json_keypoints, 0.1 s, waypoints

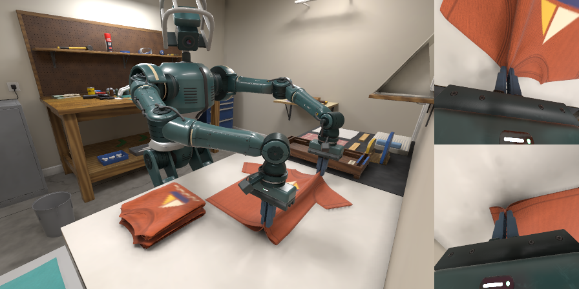R 613 -208 49, 0 0 -100, -100 2 0, 4. L 616 188 48, -1 1 -100, -100 1 1, 4. Base. Camera 821 -625 430, -65 68 -35, 72 69 1
{"right": {"points": [612.6, -208.1, 168.7, 624.5, -208.1, 48.7, 600.5, -207.7, 48.7]}, "left": {"points": [616.6, 187.6, 167.7, 603.8, 188.4, 47.8, 628.0, 188.3, 47.7]}, "base": [0.0, 0.0, 0.000]}

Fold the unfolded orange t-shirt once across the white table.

{"right": {"points": [610.6, -208.6, 196.6, 623.7, -208.1, 76.7, 598.4, -207.6, 76.6]}, "left": {"points": [614.3, 187.5, 195.8, 604.7, 188.5, 75.8, 624.7, 188.5, 75.9]}, "base": [0.8, -0.1, 0.000]}
